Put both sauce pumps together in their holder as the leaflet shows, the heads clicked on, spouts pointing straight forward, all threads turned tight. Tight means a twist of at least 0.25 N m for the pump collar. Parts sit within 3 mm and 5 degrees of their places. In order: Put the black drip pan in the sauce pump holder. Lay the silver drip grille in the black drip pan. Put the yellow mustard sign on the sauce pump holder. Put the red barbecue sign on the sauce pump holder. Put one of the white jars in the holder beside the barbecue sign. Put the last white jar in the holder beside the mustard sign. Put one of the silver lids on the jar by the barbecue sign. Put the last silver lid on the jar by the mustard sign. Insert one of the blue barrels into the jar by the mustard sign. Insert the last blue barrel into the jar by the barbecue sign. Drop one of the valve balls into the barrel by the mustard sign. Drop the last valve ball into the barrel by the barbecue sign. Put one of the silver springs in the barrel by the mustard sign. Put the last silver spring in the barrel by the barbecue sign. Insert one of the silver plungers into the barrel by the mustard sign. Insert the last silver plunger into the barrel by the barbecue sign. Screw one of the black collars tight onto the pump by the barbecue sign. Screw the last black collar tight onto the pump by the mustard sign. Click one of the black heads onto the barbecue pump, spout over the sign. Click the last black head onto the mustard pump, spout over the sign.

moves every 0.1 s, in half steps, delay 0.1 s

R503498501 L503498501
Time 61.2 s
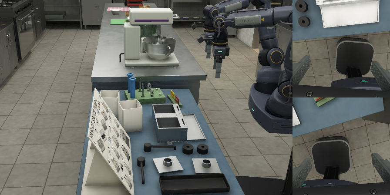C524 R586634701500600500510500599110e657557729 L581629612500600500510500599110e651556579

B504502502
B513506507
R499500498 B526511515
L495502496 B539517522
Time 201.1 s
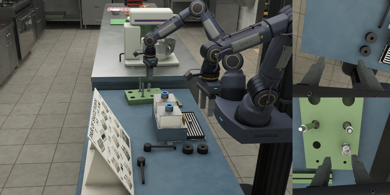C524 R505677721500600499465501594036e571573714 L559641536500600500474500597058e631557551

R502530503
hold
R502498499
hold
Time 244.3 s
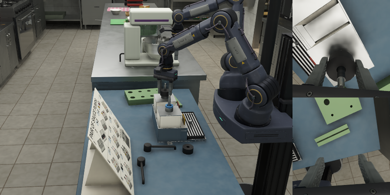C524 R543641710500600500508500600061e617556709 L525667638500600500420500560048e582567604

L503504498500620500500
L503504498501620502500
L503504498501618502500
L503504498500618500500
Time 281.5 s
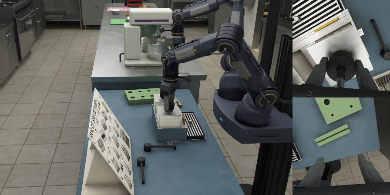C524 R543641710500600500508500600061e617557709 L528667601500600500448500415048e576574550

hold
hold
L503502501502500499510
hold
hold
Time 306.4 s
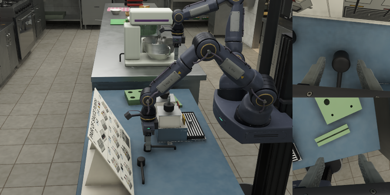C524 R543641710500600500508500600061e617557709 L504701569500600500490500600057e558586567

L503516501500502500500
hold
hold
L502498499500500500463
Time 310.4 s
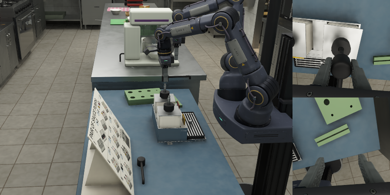C524 R543641710500600500508500600061e617557709 L524648639507600500490501600033e582565596

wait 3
L502498496
hold
L502498496
hold
hold
L502510496
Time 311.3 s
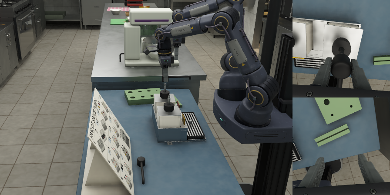C524 R543641710500600500508500600061e617557709 L524648638507600500490501600033e582565596

L502520496502502499500
L501522497
L502518499
L502516499
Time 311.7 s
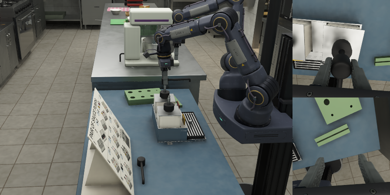C524 R543641710500600500508500600061e617557709 L524652638507600501491500600033e581566596

L503518498
L503522498
L503524498
L502522496
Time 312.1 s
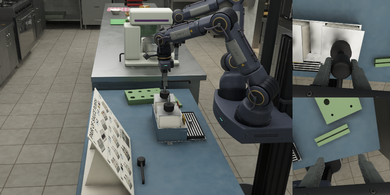C524 R543641710500600500508500600061e617557709 L524655639507600501491499600033e580567596

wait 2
L504508495
L504502495498500501515
L502500496
hold
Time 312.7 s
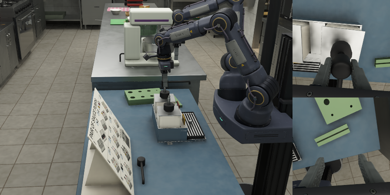C524 R543641710500600500508500600061e617557709 L524655638507600501491499600033e580567596

hold
hold
hold
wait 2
L503470498
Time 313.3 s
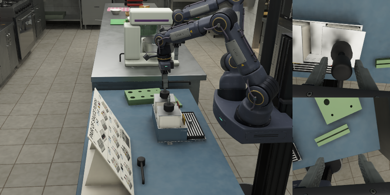C524 R543641710500600500508500600061e617557709 L524655638506600500491500600048e580567596

L502444496
L498432480500508500500
L492444458500518500500
L484476435500528500500
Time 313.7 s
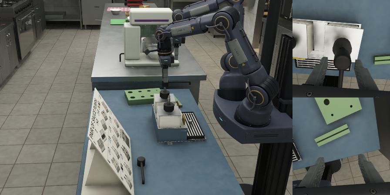C524 R543641711500600500508500600061e617557709 L524646637506600500493500600048e582565594

L481508421501534502500
L479528415501538502500
L480530416500538500500
L479530417498538501500
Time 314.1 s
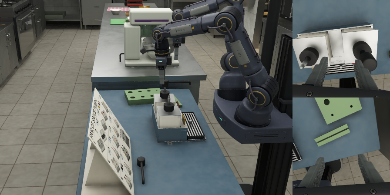C524 R543641710500600500508500600061e617557709 L520646622506600500516500599048e582564585

L477530414499540503500
L480528416501538502500
L479528415501538502500
L480528416501538502500
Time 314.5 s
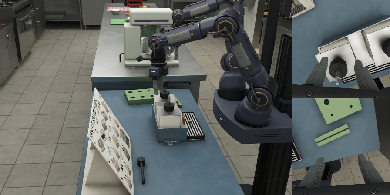C524 R543641710500600500508500600061e617557709 L515652605504600498543500590048e580565577

L479530417501538502497
L479530415501538502497
L479530417501538502497
L479528415501538502497
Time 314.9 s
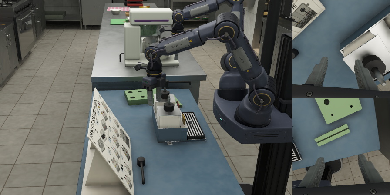C524 R543641710500600500508500600061e617557709 L510658588503600498566499576048e577568568

L479528417499538503500
L479528417501538502500
L479530417501540502500
L479530417501538502500
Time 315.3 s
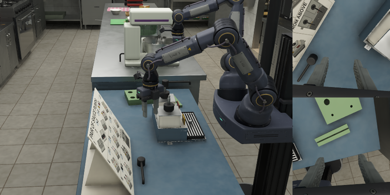C524 R543641710500600500508500600061e617557709 L506664571502600498584499555045e574572560

L480530419501538502500
L480532419501538502500
L481538421501536502500
L484550430501532502500
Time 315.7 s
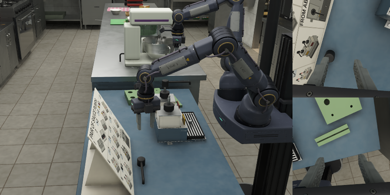C524 R543641710500600500508500600061e617557709 L501671554501600499596500530045e571578551

L487560443501526502500
L490568464501518502500
L497570483
L501564497500502500500
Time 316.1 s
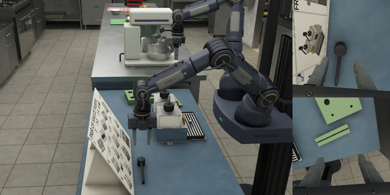C524 R543641710500600500508500600061e617557709 L497683542500600500599500511045e566587545

L502552499
L502528499
L503508501
L503498501
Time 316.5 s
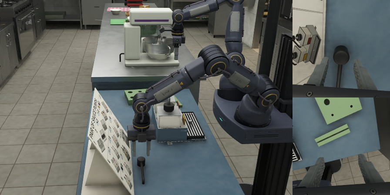C524 R543641710500600500508500600061e617557709 L497694541501600500599499510045e563592544

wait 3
L501498502
hold
L501498502
L501498502
hold
hold
L501512502
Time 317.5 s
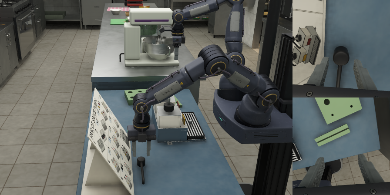C524 R543641710500600500508500600061e617557709 L497694542500600500599500510045e563592544

L501528502500502500500
L503534501
L502530499
L502516499
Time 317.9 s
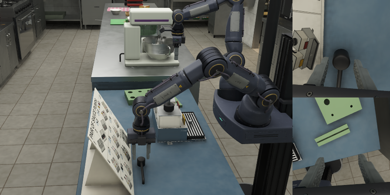C524 R543641710500600500508500600061e617557709 L497699542501600500600499509045e561595544

hold
hold
L503498501500500500475
hold
hold
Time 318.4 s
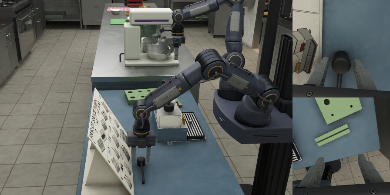C524 R543641710500600500508500600061e617557709 L497701542500600500600500509045e560596544

hold
hold
hold
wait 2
L500470500
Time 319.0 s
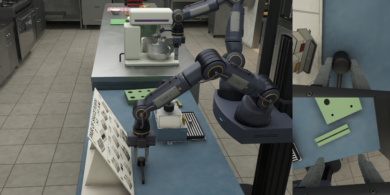C524 R543641710500600500508500600061e617557709 L497701542501600500600499509031e560596544

L502438503499498503500
L510418517499488503500
L519418533499476498500
L524428544499466498500
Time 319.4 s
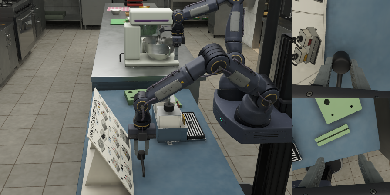C524 R543641710500600500508500600061e617557709 L498691543499600500599501513031e564589545

L527442549499462498500
L528452551499460498500
L529454553499460498500
L529456553499460498500
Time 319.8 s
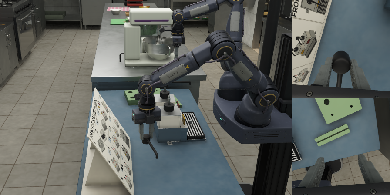C524 R543641710500600500508500600061e617557709 L503679553500600499593500538031e570579551

L529458553499462498500
L528458551499462498500
L528456551499460498500
L529456553499460498500
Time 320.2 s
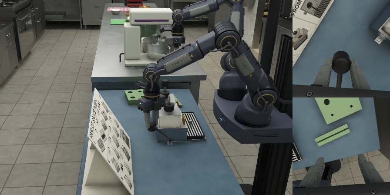C524 R543641710500600500508500600061e617557709 L508670563502600498578500562031e575572557

L529456553499460498500
L528458551499460498500
L528456551499460498500
L529456553499460498500e525476530
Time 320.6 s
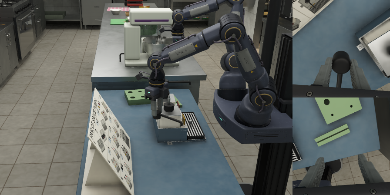C524 R543641710500600500508500600061e617557709 L514661574503600498557500582031e581566563

L529456553499460498500e526478529
L529456553499460498500
L528460551501462497500
L529458553502460499500
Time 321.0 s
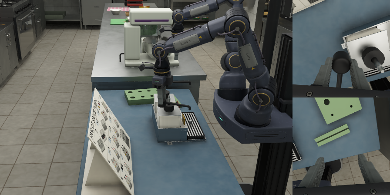C524 R543641710500600500508500600061e617557709 L519652585505600498532500595031e586562568

L529456553502460499500
L530458550499462498500
L525466546501464497500
L519492533502474499500
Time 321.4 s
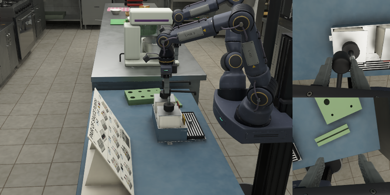C524 R543641710500600500508500600061e617557709 L525644596506600500504500600031e592559572

L511516519500484500500
L507520508
hold
hold
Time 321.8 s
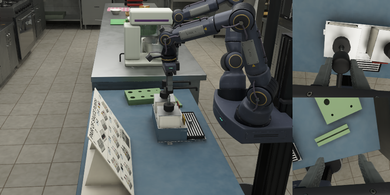C524 R543641710500600500508500600061e617557709 L528645601506600500490500600031e592558574

hold
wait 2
L502498496
hold
hold
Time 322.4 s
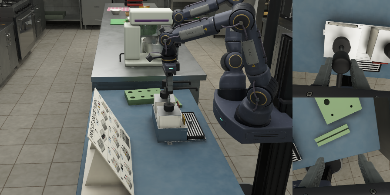C524 R543641710500600500508500600061e617557709 L528645601506600501490500600031e592558573

L502500499
hold
L502502499
L503510501
L503518501
L501522502
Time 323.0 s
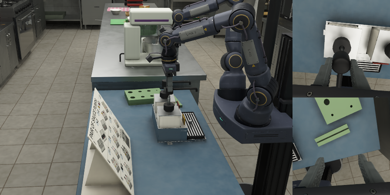C524 R543641710500600500508500600061e617557709 L528646601506600501490500600031e592559574

L500518500
L502516499
L503518498
L503522498
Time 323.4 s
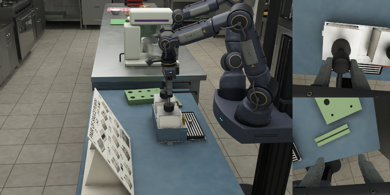C524 R543641710500600500508500600061e617557709 L527649601506600501490500600031e591559574

L503524498
L503522498
hold
hold
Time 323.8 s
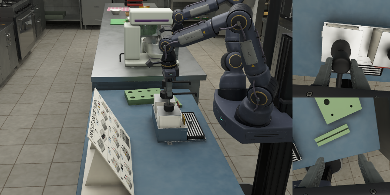C524 R543641710500600500508500600061e617556709 L527651601506600501490500600031e590559574

L503508498
L503502498502498499517
L503500498
L503500498500500500500
hold
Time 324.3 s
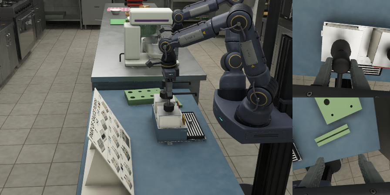C524 R543641710500600500508500600061e617557709 L527651601506600502490499599031e590559574

hold
hold
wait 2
L504474495
L508452486500498500504
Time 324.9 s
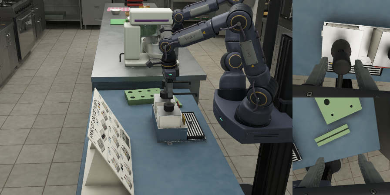C524 R543641710500600500508500600061e617557709 L528651601506600501490499599048e590559574

L523456456
L540478423498494501507
L548492401499492503500
L550494400499492503504
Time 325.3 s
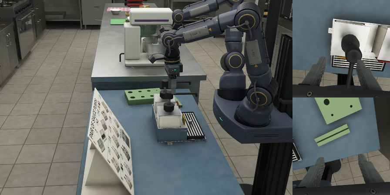C524 R543641710500600500508500600061e617557709 L532644593506600501488500599055e598557568

L548494401499494503500
L550494400498494501503
L549494403498494501500
L548494404499492503503
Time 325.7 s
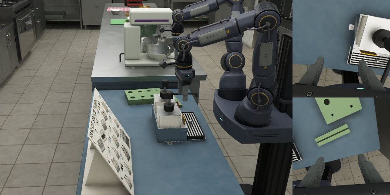C524 R543641710500600500508500600061e617557709 L541643572503600501483499599062e611556558

L548494401499492503500
L549494403498494501503
L550494405498494501500
L544494413498494501500
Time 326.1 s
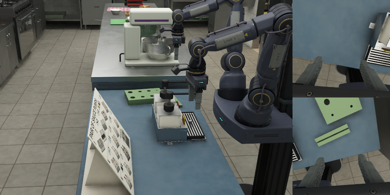C524 R543641710500600500508500600061e617557709 L551642552502600501478499598068e624556552

L537496429498494501500
L526496450498496501500
L514498473498498501500
L506498490498500501503
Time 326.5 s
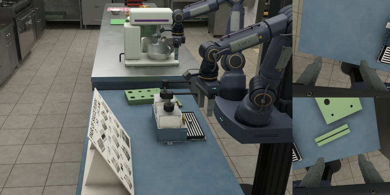C524 R543641710500600500508500600061e617557709 L558641537501600501474499597068e631557551

hold
hold
hold
L503500501500500500503
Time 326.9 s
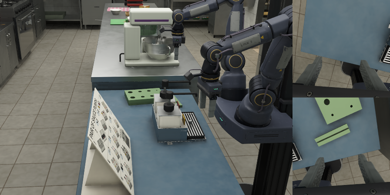C524 R543641710500600500508500600061e617557709 L559641536500600500474500597071e631557551

hold
hold
hold
hold
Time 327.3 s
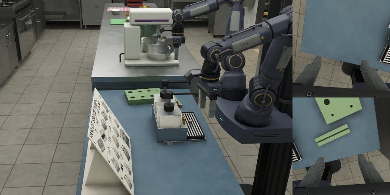C524 R543641710500600500508500600061e617557709 L559641536500600500474500597071e632557550

hold
hold
hold
hold
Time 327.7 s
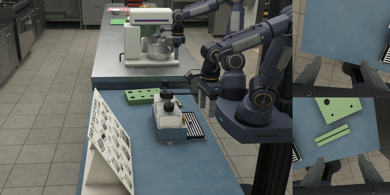C524 R543641710500600500508500600061e617557709 L559641536500600500474500597071e632557550

done
